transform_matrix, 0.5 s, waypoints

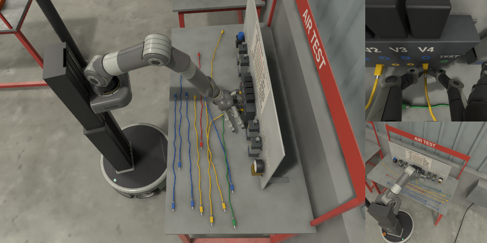R 714 -179 66, 63 -18 -76, -28 -96 0, 6, tips 0 -18 175, 30 126 155, 0 12 177, -30 126 155. Base. Camera 342 -923 1368, 3 50 -87, 97 -21 -8
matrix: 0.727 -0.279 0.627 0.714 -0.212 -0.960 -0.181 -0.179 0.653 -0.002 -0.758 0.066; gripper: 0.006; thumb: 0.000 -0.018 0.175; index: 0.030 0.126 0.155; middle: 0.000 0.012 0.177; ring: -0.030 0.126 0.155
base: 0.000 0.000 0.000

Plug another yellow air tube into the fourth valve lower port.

matrix: 0.728 -0.280 0.626 0.715 -0.214 -0.960 -0.180 -0.178 0.651 -0.003 -0.759 0.067; gripper: 0.010; thumb: 0.000 -0.021 0.175; index: 0.030 0.126 0.156; middle: 0.000 0.014 0.177
